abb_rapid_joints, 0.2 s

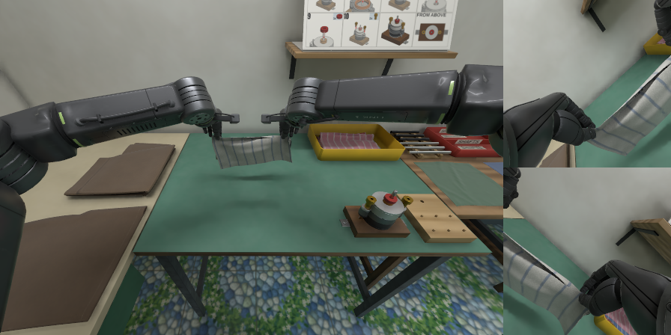R joints 121 29 -118 96 -112 57 -102, 629 -96 186, 20 0 -98, 98 0 20, 0, tips 14 37 102, 17 49 105, 3 48 105, -11 44 103, -23 46 92. L joints 105 33 -96 96 58 -70 69, 631 99 186, 20 0 -98, -98 1 -20, 2, tips 11 -34 105, 16 -44 106, 3 -55 104, -11 -44 103, -23 -46 92. Torso joints 597. Base. Head 0 40. Camera 140 0 477, 76 0 -65, 0 -100 0
T_ROB_R: MoveAbsJ [121.5,28.6,-117.9,95.7,-112.5,57.2,-102.1], vmax, fine, tool0;
T_ROB_R: g_MoveTo 0.0;
T_ROB_R: Set_thumb [14.0,37.5,101.9];
T_ROB_R: Set_index [16.9,49.5,105.3];
T_ROB_R: Set_middle [3.1,48.5,104.5];
T_ROB_R: Set_ring [-10.6,44.1,102.5];
T_ROB_R: Set_little [-22.9,45.6,91.9];
T_ROB_L: MoveAbsJ [105.5,33.4,-95.9,95.5,58.3,-69.9,69.0], vmax, fine, tool0;
T_ROB_L: g_MoveTo 2.5;
T_ROB_L: Set_thumb [11.2,-34.3,104.7];
T_ROB_L: Set_index [16.1,-44.0,105.9];
T_ROB_L: Set_middle [3.3,-54.7,103.5];
T_ROB_L: Set_ring [-10.9,-44.0,102.6];
T_ROB_L: Set_little [-23.4,-46.1,91.8];
Set_torso [597.3];
Set_base [0.0,0.0,0.0];
Set_head [0.0,40.0];

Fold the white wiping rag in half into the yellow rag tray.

T_ROB_R: MoveAbsJ [121.4,28.9,-118.0,95.2,-112.5,56.8,-102.7], vmax, fine, tool0;
T_ROB_R: Set_thumb [14.4,50.3,95.9];
T_ROB_R: Set_index [17.1,39.4,101.9];
T_ROB_R: Set_middle [3.5,43.9,102.5];
T_ROB_R: Set_ring [-10.6,44.7,102.5];
T_ROB_R: Set_little [-22.8,45.5,92.0];
T_ROB_L: MoveAbsJ [105.3,32.7,-95.8,94.9,57.9,-69.8,69.2], vmax, fine, tool0;
T_ROB_L: g_MoveTo 0.4;
T_ROB_L: Set_thumb [15.3,-56.8,94.7];
T_ROB_L: Set_index [16.4,-29.0,99.6];
T_ROB_L: Set_middle [3.3,-54.6,103.5];
T_ROB_L: Set_ring [-10.9,-44.5,102.6];
T_ROB_L: Set_little [-23.6,-46.2,91.9];
Set_base [0.0,0.1,0.0];
Set_head [-0.1,40.1];
